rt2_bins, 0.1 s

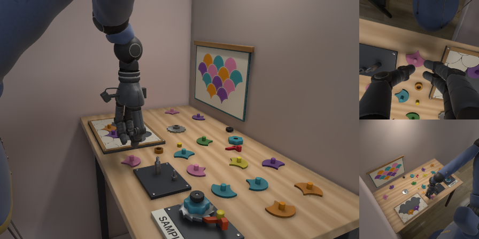R 504 -136 70, 0 1 -100, -7 100 1, 19, tips 0 -21 176, 15 20 178, -15 20 178. Base. Camera 224 -878 395, 49 81 -32, 86 -51 2

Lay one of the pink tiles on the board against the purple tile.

0 128 126 126 128 128 127 224 128 128 128 128 128 128 128 128 128 128 128 128
